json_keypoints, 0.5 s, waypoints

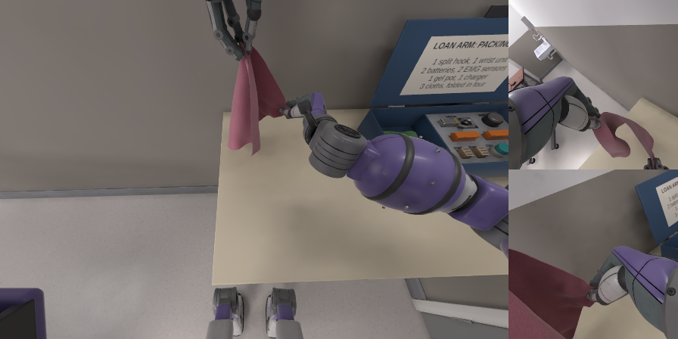R 535 -80 944, 59 60 -54, 74 -67 6, 0, tips 12 38 125, 18 49 125, 3 47 124, -13 47 122. L 515 19 1103, 0 -7 -100, -27 -96 7, 0, tips 15 -41 125, 23 -50 126, 5 -49 126, -13 -47 122. Base. Head 0 60. Camera 156 0 1286, 50 0 -87, 0 -100 0
{"right": {"points": [464.2, -151.5, 1009.8, 527.2, -72.9, 943.8, 542.0, -86.2, 945.0], "thumb": [12.0, 38.0, 124.8], "index": [17.7, 49.4, 125.1], "middle": [3.5, 47.2, 124.3], "ring": [-12.8, 47.3, 121.8]}, "left": {"points": [515.1, 27.9, 1222.5, 512.4, 9.4, 1103.5, 517.8, 28.6, 1102.1], "thumb": [15.1, -41.0, 125.5], "index": [22.7, -50.4, 125.7], "middle": [4.7, -49.3, 126.1], "ring": [-12.7, -46.9, 121.7]}, "base": [0.0, 0.0, 0.000], "head": [-0.001, 1.049]}

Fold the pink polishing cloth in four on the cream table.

{"right": {"points": [468.5, -158.8, 1037.6, 518.4, -84.7, 957.0, 534.7, -96.2, 958.9], "thumb": [16.9, 58.5, 117.5], "index": [19.4, 37.0, 120.2], "middle": [4.1, 43.7, 122.6], "ring": [-12.8, 48.0, 121.8]}, "left": {"points": [508.5, 36.8, 1219.5, 504.6, 24.8, 1099.8, 514.2, 42.3, 1099.4], "thumb": [16.9, -62.7, 117.2], "index": [19.8, -37.3, 120.7], "middle": [4.9, -43.0, 122.7], "ring": [-12.6, -47.6, 121.6]}, "base": [-0.2, -0.2, 0.000]}
